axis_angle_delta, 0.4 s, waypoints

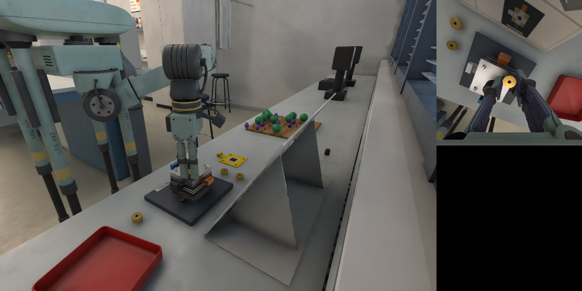R 634 -30 112, 0 0 -100, 44 -90 0, 24. Base. Camera 953 -372 386, -52 75 -42, 82 57 -1

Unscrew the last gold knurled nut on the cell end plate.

position: 0.0 -0.1 0.0; rotation: 0.00 0.00 1.00 52.6; gripper: 2.1
base: 0.0 0.0 0.0
